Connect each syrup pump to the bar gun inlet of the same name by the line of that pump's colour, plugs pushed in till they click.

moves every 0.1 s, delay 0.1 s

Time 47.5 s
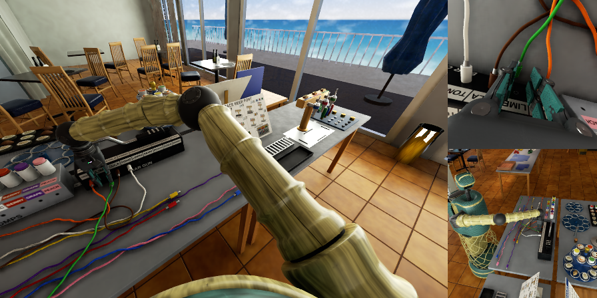C539 R372636371500600500419500441025e486547353

R505518500500503500500e503509504
R502517499
R500514499
R500508500
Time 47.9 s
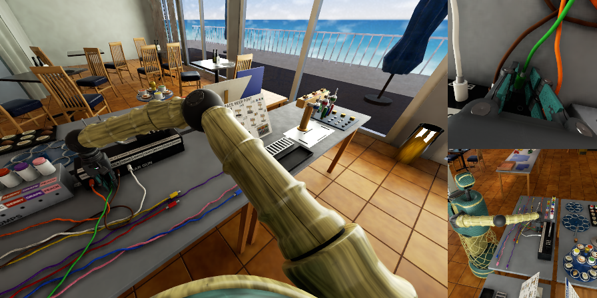C539 R375643370500600500417500445024e488550354

R500505500
R500503500
hold
hold
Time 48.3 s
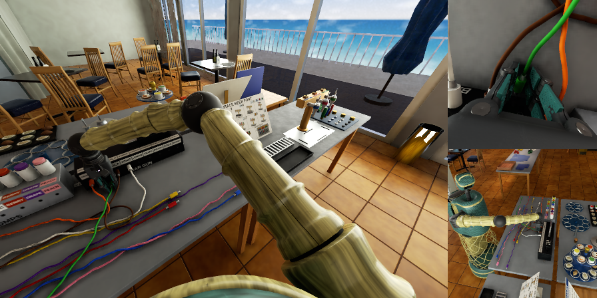C539 R374646370500600500417500445024e487551354

R500499499500500500476
hold
hold
hold
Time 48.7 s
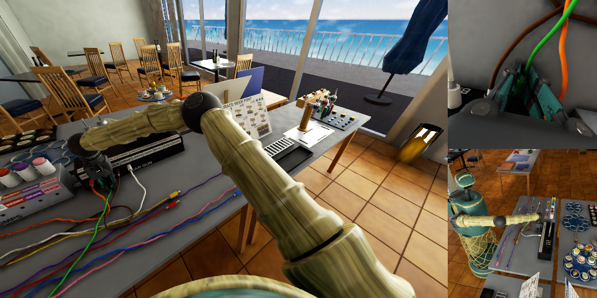C539 R374646370500600500417500445016e487551354

hold
hold
R501498499502500502500
R501495497505499503500
R501491496508498505500
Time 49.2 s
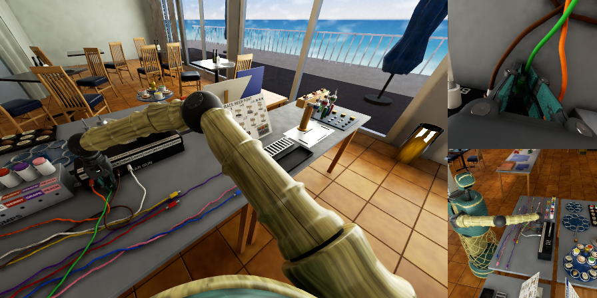C539 R375646370499600501417500445016e488550354

R500489495510498507500e511476499
R499488496511498508500e511477499
R499488498510498508500e509476497
R498491500508498506500
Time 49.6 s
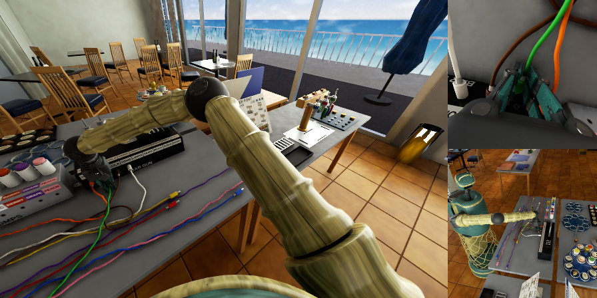C539 R374642368489598515419500442016e491540354

R498494500505498504500
R498497500502499502500
R500499501501500501500
hold
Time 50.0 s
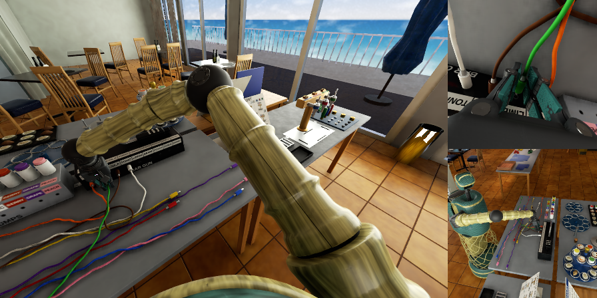C539 R374639368483596523420500440016e493535352

hold
hold
R498499501
R496499502
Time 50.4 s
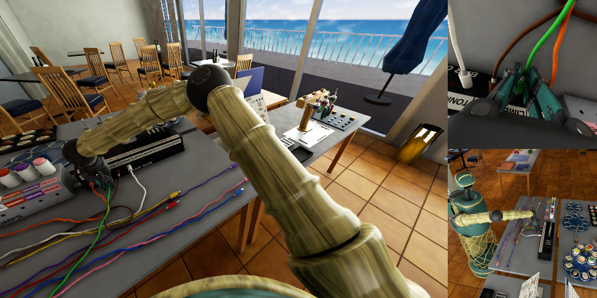C539 R374639368482596523420500440016e493534352

R496500503
R497500504
R498500504
R497500503
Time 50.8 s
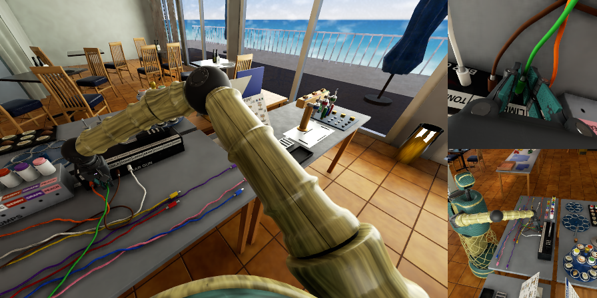C539 R372639370482596523420500440016e492535352

R497500503
R497500504
hold
hold
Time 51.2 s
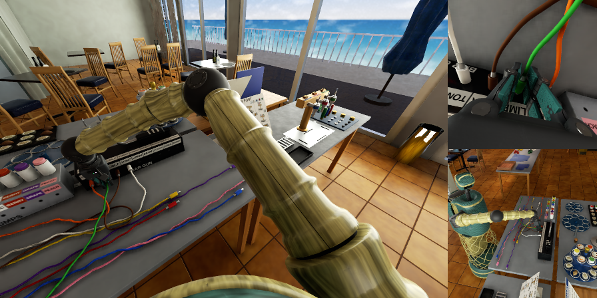C539 R371639371483596523420500440016e491536352

hold
R499500502
R497500503
R496500504
R496500504
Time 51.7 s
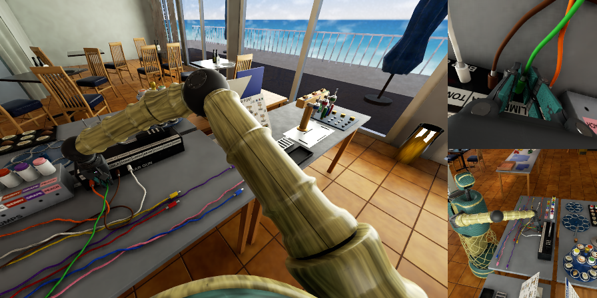C539 R371639372482596523420500440016e490537352

R496500505
R495500506
R495500507
hold
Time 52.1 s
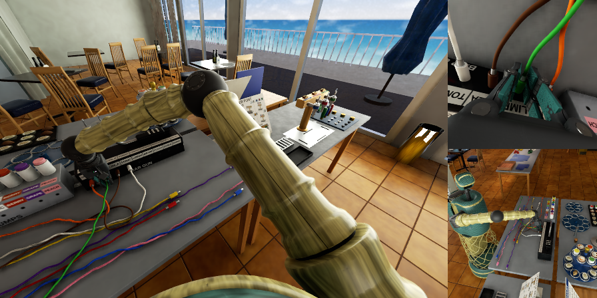C539 R370639373483596523420500440016e489537352

hold
hold
R499500501
R500500499
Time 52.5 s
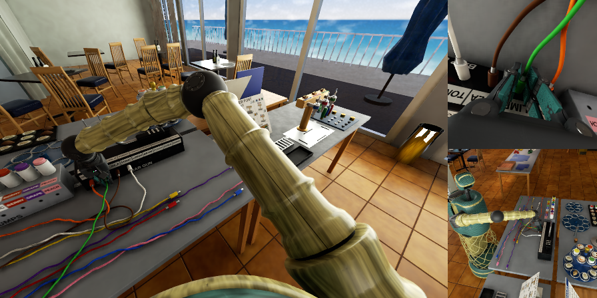C539 R370639373483596523420500440016e489538352

R501500499e503501502
hold
hold
hold
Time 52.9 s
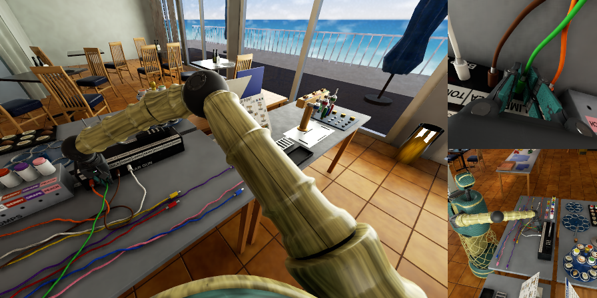C539 R370639373482595524420500440016e490538352

R500500499500500500510
hold
hold
hold
R503493497
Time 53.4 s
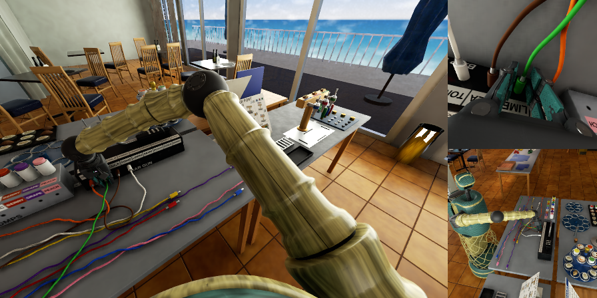C539 R370639373482595524420500440026e490538352

R508483491
R515478488499504500500
R522482488497511500500e515479499
R527489490496516500500e517482501
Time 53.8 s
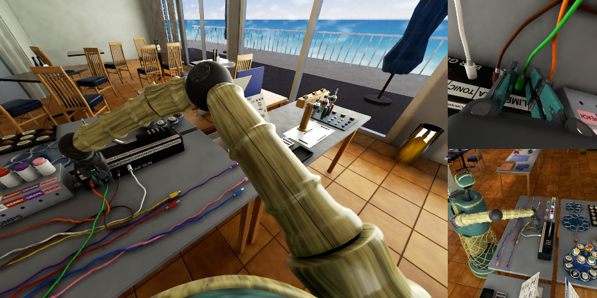C539 R374633370482596524418499442026e494531351

R530496493496518500500e517483501
R532499494496519500500e517484501
R532500495496519500500e518486501
R532500495495518500500e518487501
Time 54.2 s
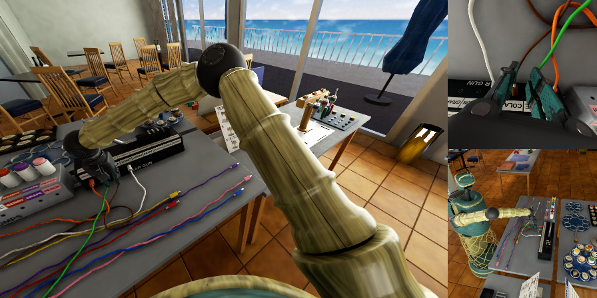C539 R386631366488597522406496465026e501523352

R532500495495518500500e519486501
R532500494496519500500e518487501
R532500494496519500500e519488501
R532500494495518499500e519489501
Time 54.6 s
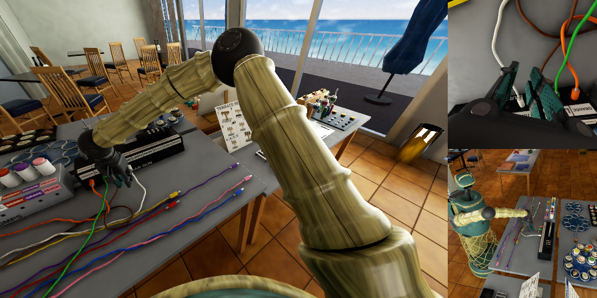C539 R400630363492598519400493493026e510517352

R532500495495518499500e519488500
R531500495496519500500e520488500
R532500495496519500500e521489500
R532500494496518500500e522489499
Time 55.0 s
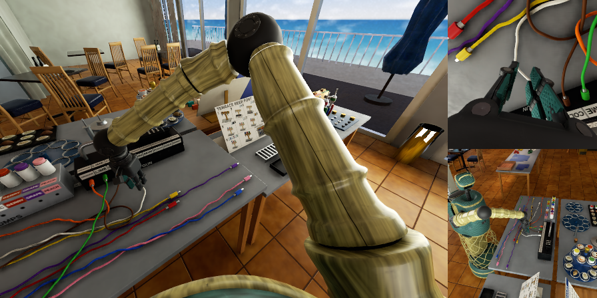C539 R414631361497599514403493522026e518511352

R532499494496518500500e522490499
R532500494495518500500e522490499
R532500495496518500500e523490499
R531501494496519500500e522492499
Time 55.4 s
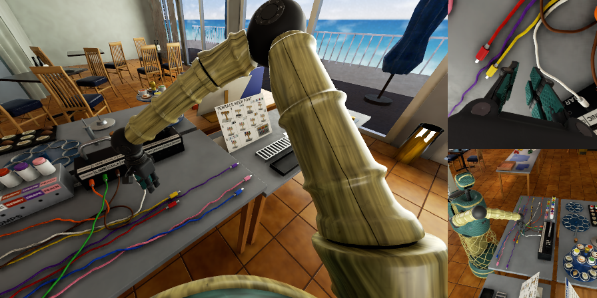C539 R429631358499600508413495548026e528506351

R531503495496519500500e521493499
R527508496496517500500
R520514496496515500500
R512514497497512500500
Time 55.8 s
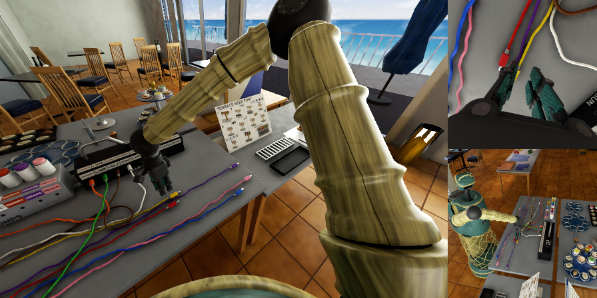C539 R442632356500600503429498571026e537503351

hold
hold
hold
hold
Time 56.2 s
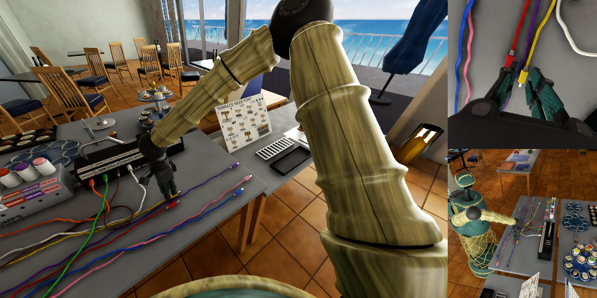C539 R445636355500600500437500578026e538503351

R498509503500500500497
R497517506501501501500e493510506
R498520505
R500517502
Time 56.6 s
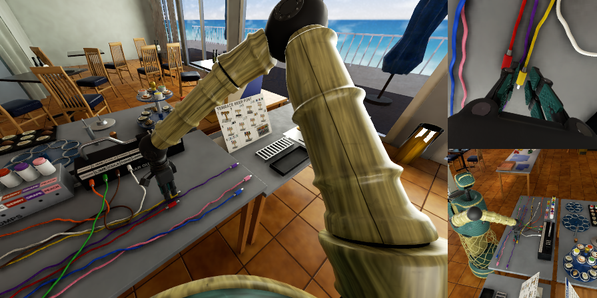C539 R444640356499600501438499578023e536505352

R500512499
R500507499
R500504500
hold
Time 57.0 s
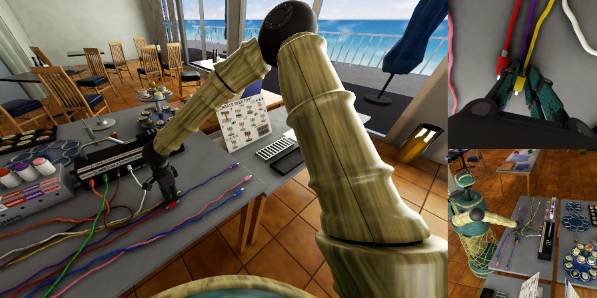C539 R444645357499600501438499578023e534508353

hold
R500501500500500500477
hold
hold
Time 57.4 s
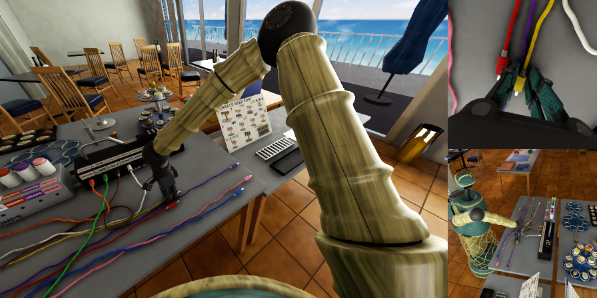C539 R444646357499600501438499579020e533508353

hold
hold
hold
R500488500e508497499
R500476500500498500500e514492497
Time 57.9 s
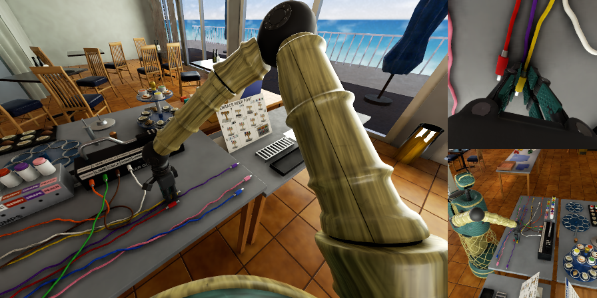C539 R444646357499600501438499578016e533508353

R499473501500491500500e515494499
R497477502500485500500e514499502
R493481506500482500500e510504504
R490484509499481499500e506508506
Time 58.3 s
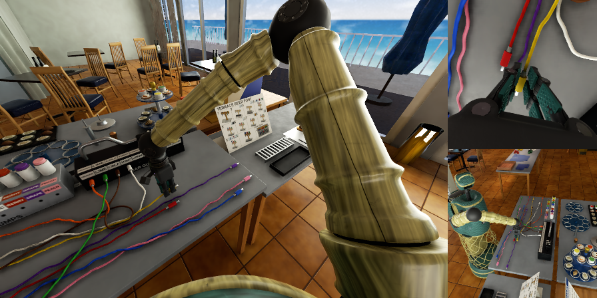C539 R444635357499600501429498570016e539506353

R486488511499482499500e500511507
R484493513500482500500e497514508
R483497514500482500500e495515509
R482499514500481501500e493517509
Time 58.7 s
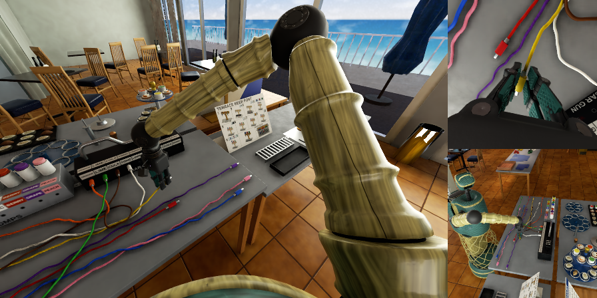C539 R438630362500600500412500547016e540510356

R482500514501481501500e492516508
R482500514501482500500e491517508
R483500514500482500500
R483501513500482500500
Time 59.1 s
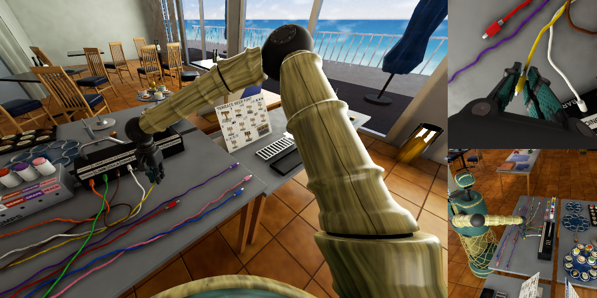C539 R430629369499600500402499521016e537517360

R483500514500482500500
R483500514500481500500e489517506
R482500514500481500500e490517506
R483501514501482500500e488516505
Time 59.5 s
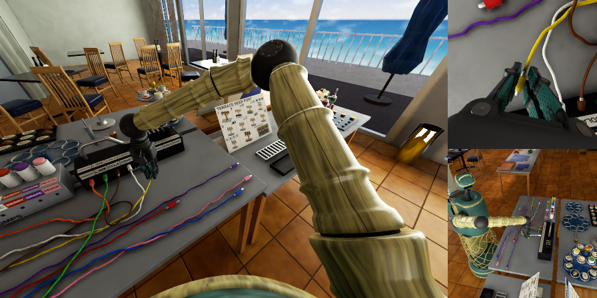C539 R423629375500600499400500492016e532525363

R482500514501482500500e488515504
R482500513500482501500
R483501514500482500500
R483502514500482500500
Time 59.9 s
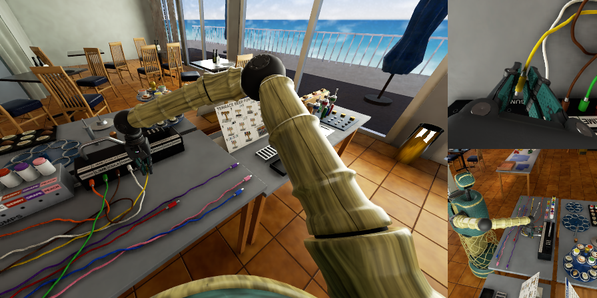C539 R415630381500600499406500465016e526532365

R483505515501483500500e486518503
R484509516501486500500
R485514516500492501500
R488515513
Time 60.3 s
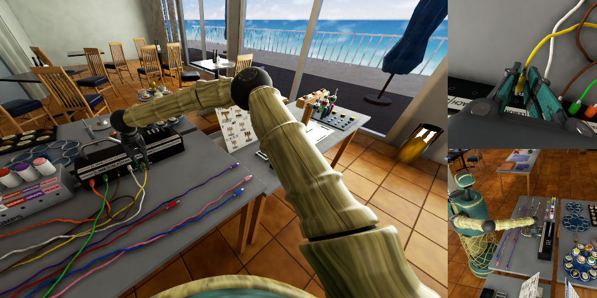C539 R408633388501600500418500442016e519540366

R493510507
R498503502501500500500
R501499500
hold
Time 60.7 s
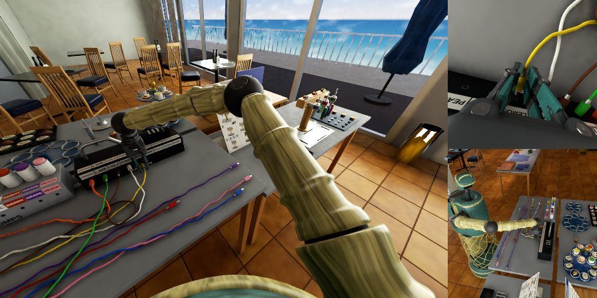C539 R404637392500600500420500440016e516544366

hold
hold
R498499501
R496498502
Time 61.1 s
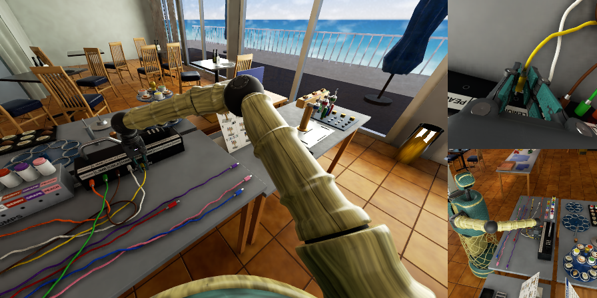C539 R404637392500600500420500440016e516544366

R496499503
R497499503
R497499503
R497500503
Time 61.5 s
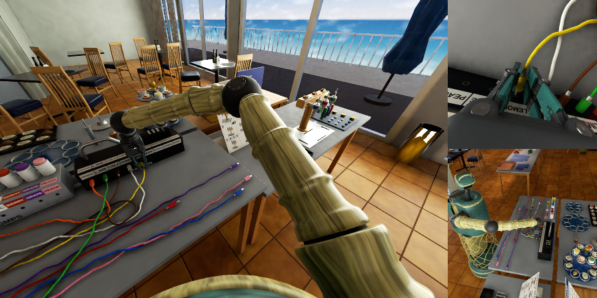C539 R403636393500600500420500440016e514544365

R497500504
R497500504
hold
hold
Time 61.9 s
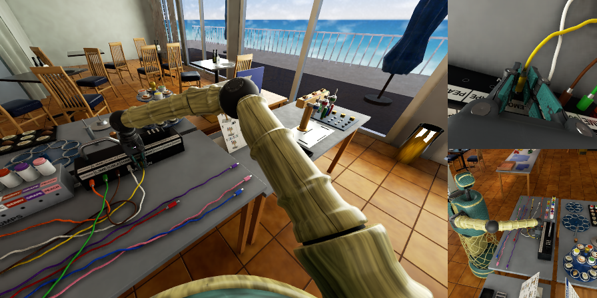C539 R402636395500600500420500440016e512545365

hold
R499500502
R498500504
R497500505e498506501
R496500505
R496500506
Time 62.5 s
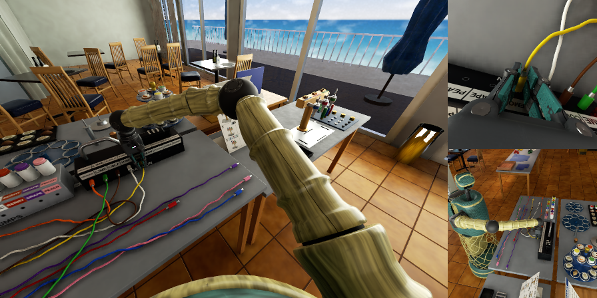C539 R401636395501600499420500440016e512546365

R495500507
hold
hold
R497501504
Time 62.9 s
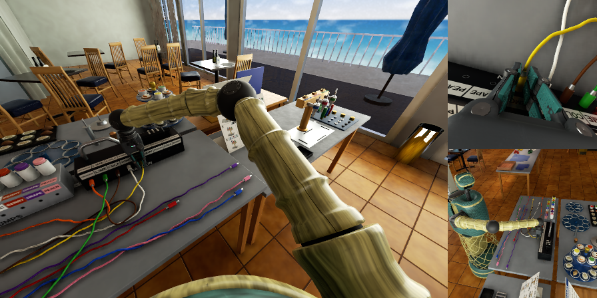C539 R400636396501600499420500440016e511547365

hold
hold
R499500501
R501500499
hold
